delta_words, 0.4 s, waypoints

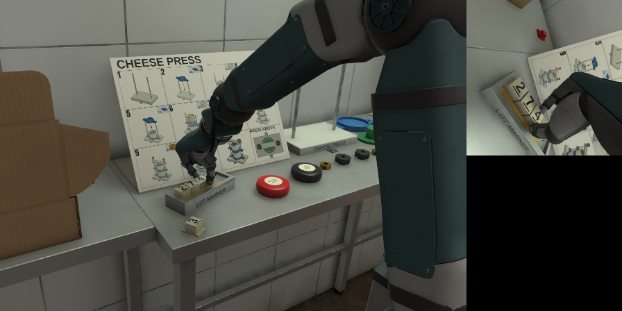R -49 383 750, 21 93 30, -83 0 56, 11, tips 15 27 124, 16 61 126, 7 44 64. Base. Camera 430, 2 40 92, 100 -5 0

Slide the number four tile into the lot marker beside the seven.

R left 2 up 3 near 2 tipaway 0t500499500i500501500m500500500
